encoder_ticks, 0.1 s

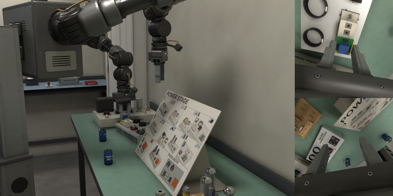R joints 118 39 -116 126 -72 13 48, 440 -268 313, 0 0 -100, -82 -58 0, 60. L joints 86 4 -116 92 -59 -5 -102, 466 28 94, -1 -7 -100, -99 17 -1, 31. Torso joints 890. Base. Camera -440 -1248 490, 63 76 -19, 77 -64 -1
3394,2497,729,3478,1233,2198,2596,60,3027,2088,723,3100,1373,1996,891,31,890,0,0,2048

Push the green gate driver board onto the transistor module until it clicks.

3394,2497,729,3478,1233,2198,2596,60,3034,2090,727,3106,1368,2000,896,31,890,0,0,2048
